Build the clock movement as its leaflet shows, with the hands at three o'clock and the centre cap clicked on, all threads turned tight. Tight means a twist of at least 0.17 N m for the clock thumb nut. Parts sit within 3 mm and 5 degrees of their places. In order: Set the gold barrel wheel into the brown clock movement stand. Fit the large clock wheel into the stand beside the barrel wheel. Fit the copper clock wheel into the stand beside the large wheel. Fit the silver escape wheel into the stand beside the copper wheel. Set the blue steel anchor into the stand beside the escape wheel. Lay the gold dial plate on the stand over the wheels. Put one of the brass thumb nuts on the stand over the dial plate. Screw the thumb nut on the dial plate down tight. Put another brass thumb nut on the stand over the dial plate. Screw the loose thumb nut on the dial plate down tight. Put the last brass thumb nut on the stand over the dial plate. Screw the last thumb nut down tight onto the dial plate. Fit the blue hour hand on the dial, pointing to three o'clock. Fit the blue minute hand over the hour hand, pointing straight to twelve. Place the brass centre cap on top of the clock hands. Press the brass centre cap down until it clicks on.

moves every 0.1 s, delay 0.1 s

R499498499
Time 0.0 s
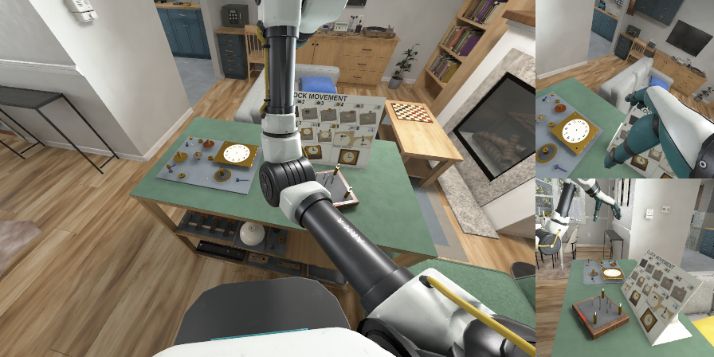C550 R501545379471594517500482598096t515488623i521606624m504606625r487607622l472604602e508572308 E495548

R499495498
R499489498e501491499
R499480498e501482498
R499472498e501474498
R499470498e502472499
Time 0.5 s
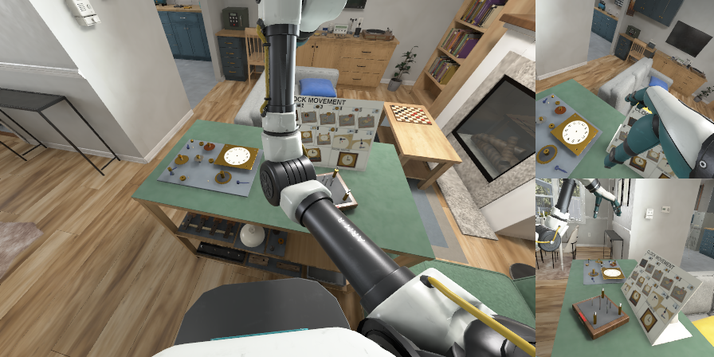C550 R501544380471594517499482598096t515488623i521606624m504606625r487607622l472604602e509571309 E495548

R498473499e502474499
R498477500e501478498
R499480500e501480498
R499479499e501480498
R499483498e500483497
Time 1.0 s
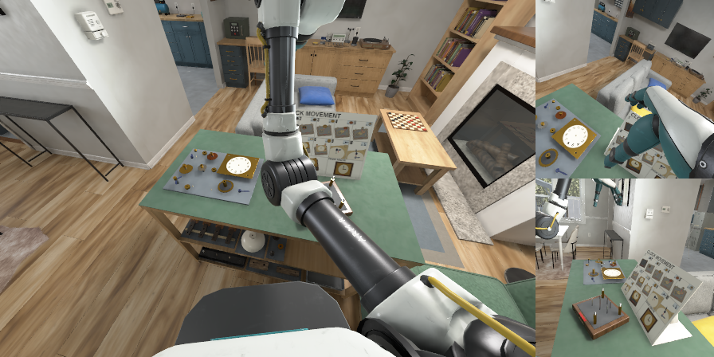C549 R501544382471594517499482598096t515488623i521606624m504606625r487607622l472604602e509571310 E495548

R499490498e499490497
hold
hold
hold
hold
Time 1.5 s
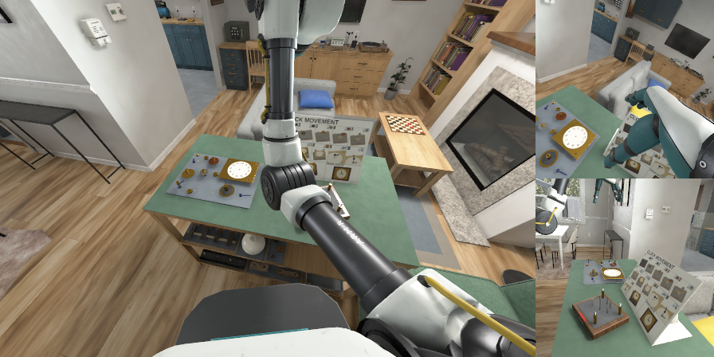C549 R501547382471594517499482598096t515488623i521606624m504606625r487607622l472604602e509573310 E495548

hold
hold
Rr500497501
Ri501500500m501500500r500476499l501488505
Ri502500500m502500500r501442481l504457504
Rr502439455l507437481
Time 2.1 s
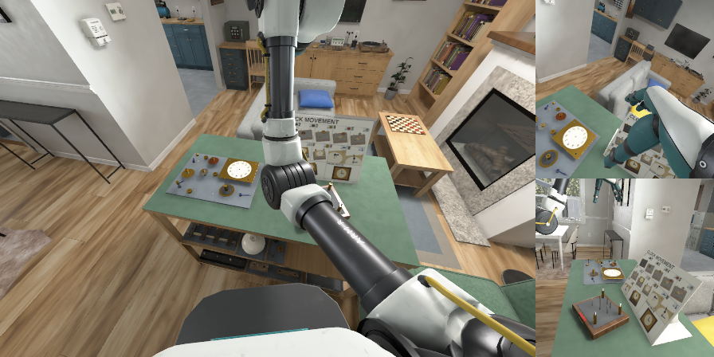C549 R501547382471594517499482598096t515488623i522605624m504606625r487592622l472598606e509573310 E495548

Ri502500500r503460449l506449456
Rr502488463l503476457
Rl500498474
Rl500500494
R500500498t500508501i500489501m500492500r500501498l501501496
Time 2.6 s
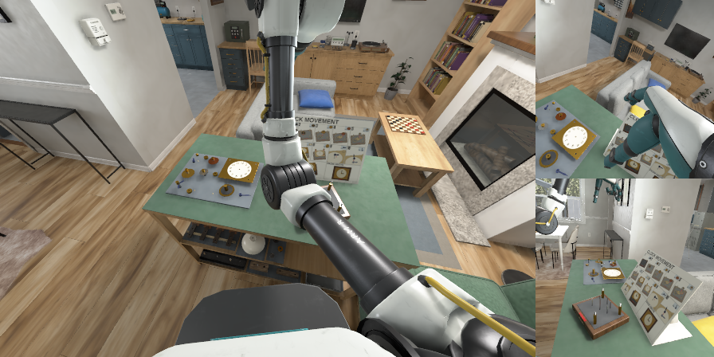C549 R501546382471594517499482598096t515488623i524605624m506606625r490539567l478539562e509573310 E495548

R505507495500501501500t500512501i500485501m500488500
R513517491499502502500t500512501i500487500m500488500
R525531485499503504500t500512500i500489500m500488500
R535543480498504506500t500513500i500488500m500488500
R540549477498504507500t500513500i500487500m500488500
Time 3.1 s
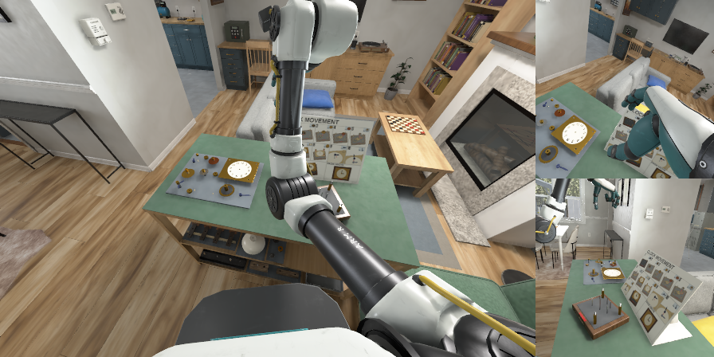C549 R510559377466592517504483598066t515505624i524585625m506589625r490540566l479539560e514586307 E495548

R542552475498505507500t500512500i500488500m500488500
R542552475498505507500t500511500i500488500m501488500
R542552476498505507500t500510500i500495500m501488500
R542553476498505506500t500509500i500495500m500495500
R542553476498505506500t500502500i500497500m500495500
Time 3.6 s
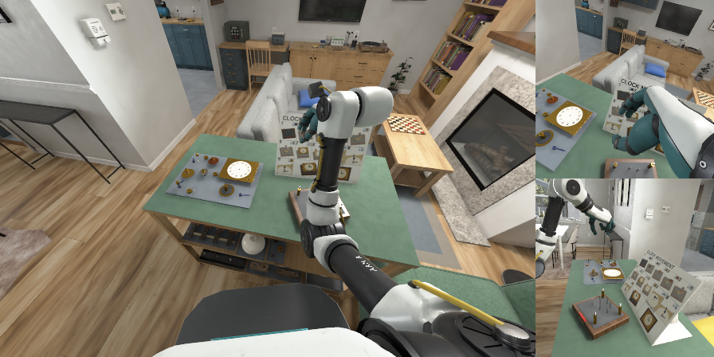C549 R532586365457588519515487598034t515522624i524571625m507571625r490540566l479539560e540614291 E495548

R541552476497504507500t500503500m500497500
R540549476498504507500t500504499i500497499m500496499
R538548477498504507500t500501500i500499500m500499500
R537548478498505507500t500507499i499496499m500496499r500500499l500500499
R537549478498505507500t500501500i499500500m500499500r499500500l500500499
